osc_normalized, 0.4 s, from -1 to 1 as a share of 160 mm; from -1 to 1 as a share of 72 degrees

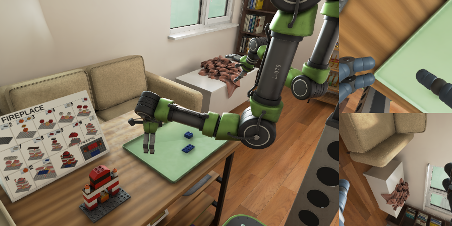R 538 -410 269, 83 -23 -50, 51 -4 86, 126, tips 0 -75 146, 12 74 147, -12 74 147. L 443 310 136, 0 -1 -100, 63 -78 1, 51, tips 0 35 131, 12 -33 133, -12 -33 132. Base. Camera -146 858 751, 58 -64 -50, -72 -69 4

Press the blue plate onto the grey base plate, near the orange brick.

[0.000, -0.002, -0.001, 0.000, 0.000, 0.000, -1.00, 0.000, 0.000, 0.000, 0.000, 0.000, 0.000, 0.000, 0.000, 0.000, -0.018, -0.556, -0.192, 0.010, 0.002, -0.194, 0.19, 0.000, 0.000, 0.000, 0.000, 0.000, 0.000, 0.000, 0.000, 0.000, 0.000, 0.000, 0.000]
